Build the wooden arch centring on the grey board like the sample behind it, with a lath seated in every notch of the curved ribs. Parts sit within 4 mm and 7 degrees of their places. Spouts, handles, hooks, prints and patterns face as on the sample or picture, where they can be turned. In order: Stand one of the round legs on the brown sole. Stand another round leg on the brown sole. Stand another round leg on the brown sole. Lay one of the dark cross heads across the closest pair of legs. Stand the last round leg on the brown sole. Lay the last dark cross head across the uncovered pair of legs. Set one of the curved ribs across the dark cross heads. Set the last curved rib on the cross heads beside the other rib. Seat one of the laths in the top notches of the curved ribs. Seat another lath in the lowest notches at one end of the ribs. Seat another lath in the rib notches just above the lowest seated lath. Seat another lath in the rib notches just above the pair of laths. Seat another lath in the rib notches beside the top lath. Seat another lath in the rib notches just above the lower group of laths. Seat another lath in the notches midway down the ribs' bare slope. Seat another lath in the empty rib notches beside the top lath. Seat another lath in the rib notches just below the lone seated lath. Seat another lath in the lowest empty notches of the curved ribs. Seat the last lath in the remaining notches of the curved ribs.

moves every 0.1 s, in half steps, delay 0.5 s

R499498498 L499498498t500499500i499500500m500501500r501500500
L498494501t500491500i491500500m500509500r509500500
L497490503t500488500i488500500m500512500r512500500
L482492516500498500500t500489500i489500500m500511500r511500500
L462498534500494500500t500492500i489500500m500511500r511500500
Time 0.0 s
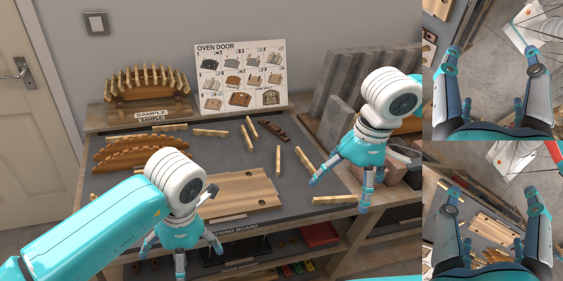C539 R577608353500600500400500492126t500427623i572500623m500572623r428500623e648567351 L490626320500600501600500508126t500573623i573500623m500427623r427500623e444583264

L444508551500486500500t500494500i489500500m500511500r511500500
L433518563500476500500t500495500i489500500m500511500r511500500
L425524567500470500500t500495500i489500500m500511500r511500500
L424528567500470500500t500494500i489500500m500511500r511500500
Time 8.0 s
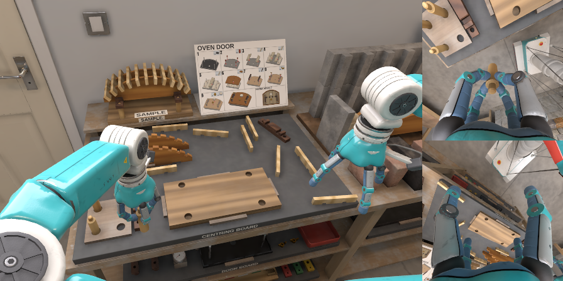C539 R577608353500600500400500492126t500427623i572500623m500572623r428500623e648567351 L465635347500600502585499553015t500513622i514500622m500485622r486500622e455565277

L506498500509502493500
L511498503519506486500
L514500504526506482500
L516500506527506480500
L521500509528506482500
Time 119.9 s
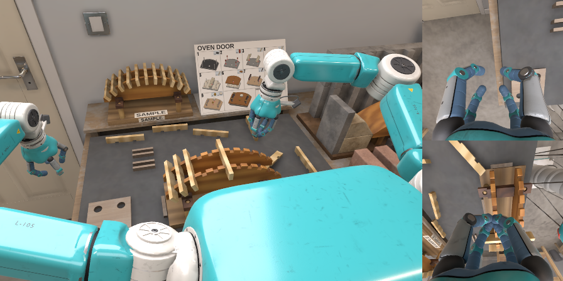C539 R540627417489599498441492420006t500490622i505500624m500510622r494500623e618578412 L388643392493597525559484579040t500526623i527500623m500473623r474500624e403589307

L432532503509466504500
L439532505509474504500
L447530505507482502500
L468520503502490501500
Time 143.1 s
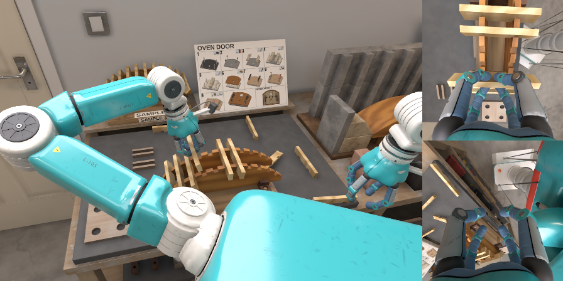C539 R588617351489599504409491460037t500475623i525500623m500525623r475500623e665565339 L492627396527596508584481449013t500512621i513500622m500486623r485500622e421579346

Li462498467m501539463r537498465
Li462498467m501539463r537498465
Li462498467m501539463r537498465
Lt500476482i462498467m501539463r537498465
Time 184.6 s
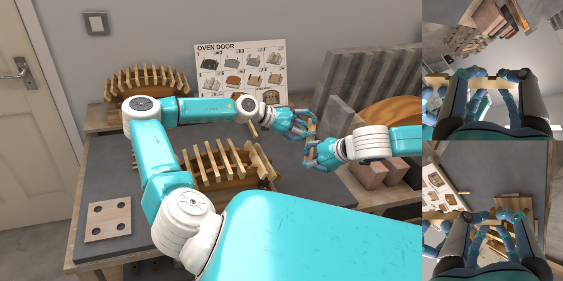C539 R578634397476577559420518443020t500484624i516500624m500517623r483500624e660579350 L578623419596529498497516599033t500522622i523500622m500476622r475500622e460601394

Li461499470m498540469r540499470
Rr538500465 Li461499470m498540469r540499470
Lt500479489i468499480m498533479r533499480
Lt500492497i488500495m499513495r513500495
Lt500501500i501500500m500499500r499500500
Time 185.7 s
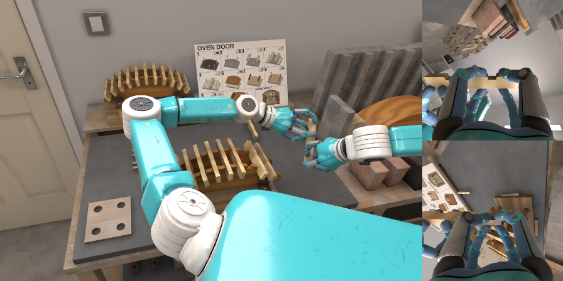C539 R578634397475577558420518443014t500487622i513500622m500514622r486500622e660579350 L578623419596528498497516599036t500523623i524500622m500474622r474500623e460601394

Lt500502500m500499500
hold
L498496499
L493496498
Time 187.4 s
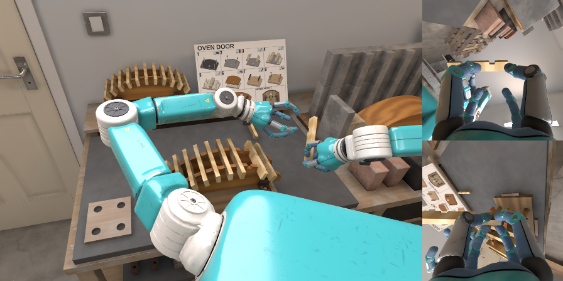C539 R578634397475577558420518443014t500488622i513500622m500515622r486500622e660579350 L562619419596529498497516599057t500535623i535500623m500465623r465500623e447600387

Ri462502465r538502465
Ri462502465r538502465
Ri462502465r538502465
Ri462502465r538502465 L499496498t500505500i505500500m500495500r495500500
Ri462502465r538502465 L499492498t500513500i514500500m500487500r486500500
R499496498i462503465r538503465 L498484499t500521500i521500500m500479500r479500500
R498492499i462503465r538503465 L494466500t500525500i526500500m500474500r474500500
R496490499498498501500i462503464r538503464 L490448501t500524501i526500500m500473500r474500500
R492490500493494504500i462503464r538503464 L484428502m500482500
R488494501488488508500i462503464r538503464 L478414504t500508499
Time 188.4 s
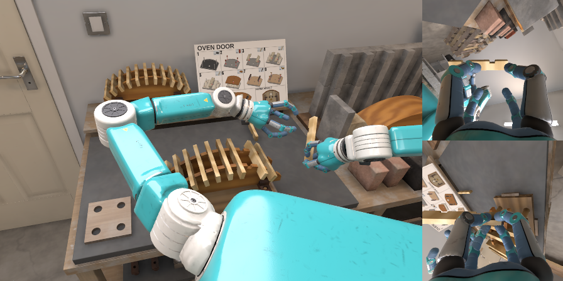C539 R578634397475577558420518443014t500488622i513500622m500515622r486500622e660579350 L562619419596529498497516599058t500536623i536500623m500464623r465500623e446600387

R487502504482482509500t500526480i462503464r538503464e506508500 L474406503t500503499
R484506502478478510500i462503464r538503464 L472410504r499500500
R482508503477476513500i462503464r538503464 L474422505
R482512501475476513500i462503464m500463466r538503464 L478442504
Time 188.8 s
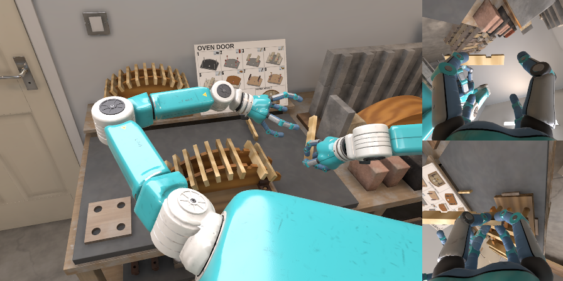C539 R577633397475578558420517442014t500488622i513500622m500515622r486500622e659579350 L560612419596529498497516599115t500565624i564500624m500436624r436500624e446597386

R484512502475476513500i462503464r538503464 L486466502
R485512500477476515500i462503464r538503464 L492488500
R485512500477476515500i462503464r538503464
R485512500477476515500i462503464r538503464
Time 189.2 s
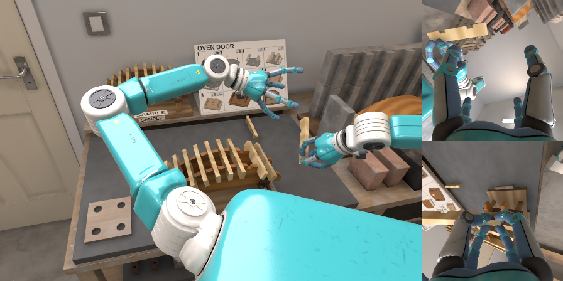C539 R574634398464582544427504432014t500488621i513500622m500515622r486500622e661581350 L555593420596528498497516599126t500573623i573500623m500427623r427500623e444588383

R485514500479478514500i462503464r538503464
R487514498479478514500t500526481i462503464r538503464
R486512496480480512500i462503464r538503464
R487512498484484511500i462503464r538503464
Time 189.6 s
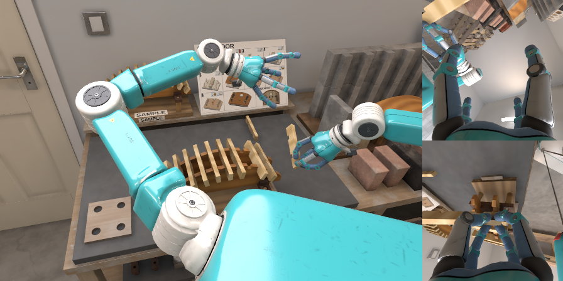C539 R570637398449583520441483421014t500488621i513500622m500515622r486500622e661590353 L552586421596529498497516599126t500573623i573500623m500427623r427500623e443586381

R489510497i462503464r538503464
R493508496i462503464r538503464
R497502497500500500500i462503464r538503464
Ri462503464r538503464
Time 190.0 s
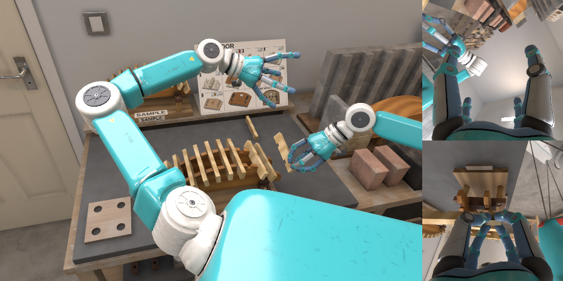C539 R567640397439580500456466417014t500488621i513500622m500515622r486500622e657602356 L552586421596528498497516599126t500573623i573500623m500427623r427500623e443586381

Ri462503464r538503464
Ri462503464r538503464
Ri462503464r538503464 L499496498
Ri462504464r538503464
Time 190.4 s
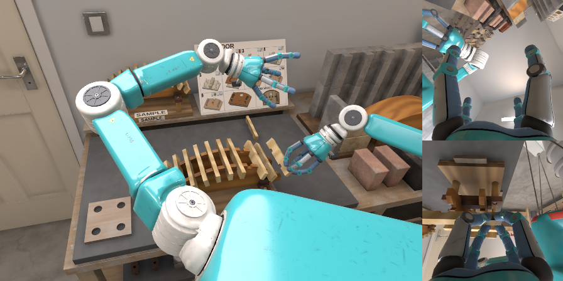C539 R565643397435575487466456417014t500488622i513500622m500515622r486500622e654607357 L552586421596528498497516599126t500573623i573500623m500427623r427500623e443586381

Ri462504464r538504464
Ri462504464r538504464
R498498499i462504464r538504464
R497502497500498500500t500525482i462504464r538504464
R495508497i462504464r538504464
R489514497501498502500i462504464r538504464
R484518494i462504464r538504464
R484516494i462504464r538504464
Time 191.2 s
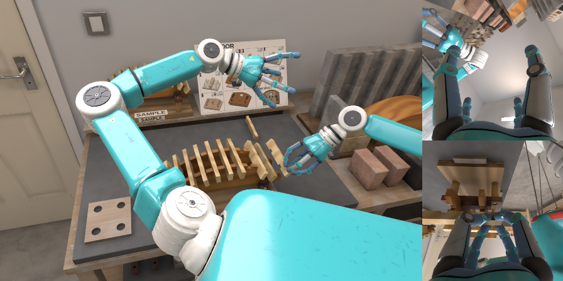C539 R565644397435575486466455417014t500488622i513500622m500515622r486500622e654607357 L552586422596528498497516599126t500573623i573500623m500427623r427500623e443586381

R488512495i462504464r538504464e491502505
R488512495i462504464r538504464e494502502
R488510495i462504464r538504464e494506502
R490508494498500501500i462504464r538504464e494506502
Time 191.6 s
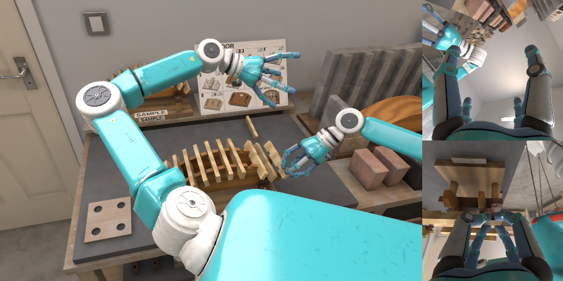C539 R563646396435574485468455417014t500488622i513500622m500515622r486500622e653609357 L552586422596528498497516599126t500573623i573500623m500427623r427500623e443586381

R493504496t500520488i468504475m500469477r532503475
Rt500507497i487502494m500488494r513502494
R498498499t500499500i501500500m500501500r499500500
Rt500498500i502500500m500502500r498500500
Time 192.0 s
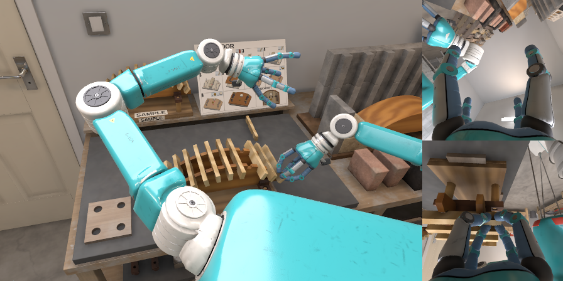C539 R560650396435574485468455417014t500488622i513500622m500515622r486500622e651610358 L552586422596528498497516599126t500573623i573500623m500427623r427500623e443586381

Rt500497500i503500500m500503500r497500500
Rt500497500i504500500m500504500r497500500
Rt500495500i507500500m500505500r495500500
Rt500494500m500505500r495500500
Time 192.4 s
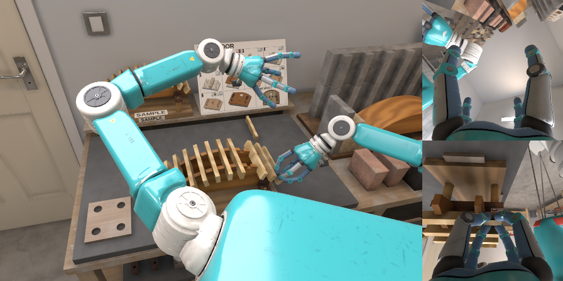C539 R559651395434574485468454417015t500487622i513500623m500515622r486500622e650611358 L552586421596528498497516599126t500573623i573500623m500427623r427500623e443586381

Rm500502500
Rt500497501
R502496499t500497502m500500501
R504492501
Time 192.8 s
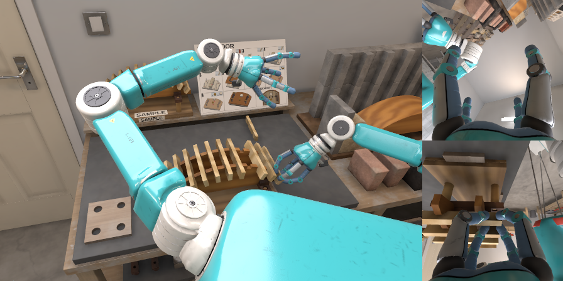C539 R559651396434574485468454417023t500483622i517500623m500519623r482500623e650611358 L552586422596528498497516599126t500573623i573500623m500427623r427500623e443586381

R509486502
R524468504
R539450506t500501500
R554438506498506494500
R561434503496512487500t500498499i503500500m500503499r497500500
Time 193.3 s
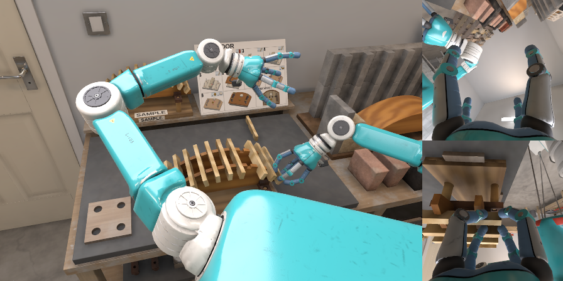C539 R559651395434574485468454417030t500479622i522500623m500522623r478500623e650611358 L552586421596528498497516599126t500573623i573500623m500427623r427500623e443586381

R558442500494518479500e529434484 Le500500500
R553454495492524473500m500502500
R552462492492526471500t500499500
R552466492492526473500
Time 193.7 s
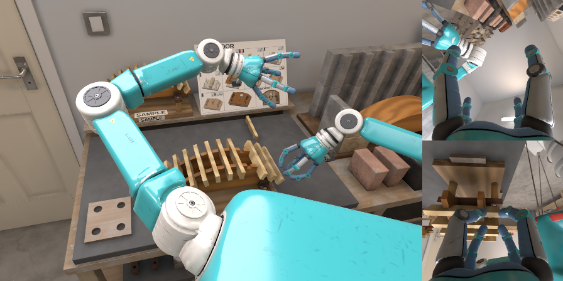C539 R564645397434574485468454417032t500477624i522500623m500522623r478500623e653608357 L552586422596528498497516599126t500573623i573500623m500427623r427500623e443586381

R553470489495526474500
R554472487497528474500
R556474484497528474500e520452474
R555476482497528476500e517450472
